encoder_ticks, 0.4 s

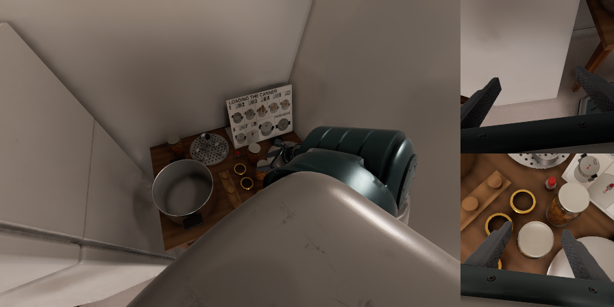R joints -33 11 40 126 45 -75 145, 299 -480 907, 54 5 -84, 16 -99 5, 84. L joints -28 -2 43 130 53 -83 124, 314 374 920, 61 -27 -74, -40 -92 0, 128. Torso joints 922. Base. Head -44 56. Camera 101 -50 1635, 40 -39 -83, -70 -71 0
1671,2171,2506,3486,2561,1194,3702,84,1732,2020,2540,3526,2649,1102,3461,128,922,0,0,2048,1543,2683

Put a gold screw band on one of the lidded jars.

1661,2358,2346,3576,2492,1075,3562,84,1732,2021,2540,3527,2649,1101,3462,128,921,0,0,2048,1543,2683
